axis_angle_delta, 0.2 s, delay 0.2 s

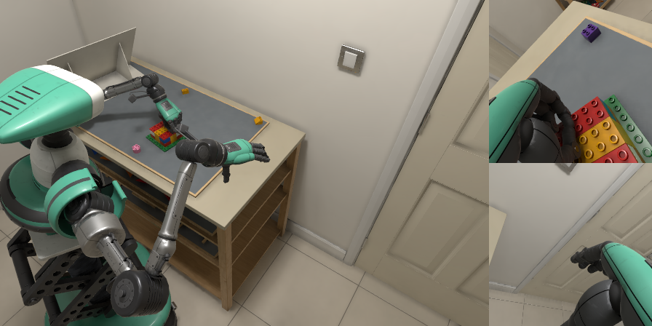R 467 -357 330, 27 0 -96, 96 1 27, 96, tips 15 -12 123, 21 106 124, 4 106 125, -13 107 122, -28 104 102. L 480 175 57, 1 -3 -100, -18 98 -4, 0, tips 17 -40 103, 20 -51 106, 7 -44 67, -10 -42 60, -22 -40 54. Base. Camera 64 -912 1071, 41 55 -73, 82 -58 2

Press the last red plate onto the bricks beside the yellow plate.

right position: 0.2 0.1 0.0; rotation: -0.55 0.83 0.12 0.1
left position: -0.1 0.0 0.7; rotation: 0.30 0.89 -0.33 0.8; thumb: 0.1 0.2 0.1; index: -0.1 -0.3 0.0; middle: 0.0 0.0 0.1; ring: 0.0 0.0 0.1; little: 0.1 0.1 0.2
base: 0.0 0.0 0.0
